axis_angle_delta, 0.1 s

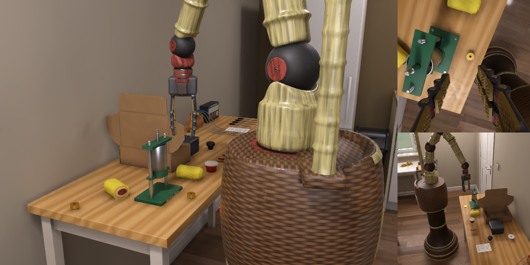R 364 -273 1110, 1 0 -100, -99 -15 -1, 50. Base. Camera 83 918 1432, 18 -95 -26, -98 -19 -1

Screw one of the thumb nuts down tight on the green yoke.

position: -1.3 0.0 -5.7; rotation: -0.09 0.09 0.99 4.0
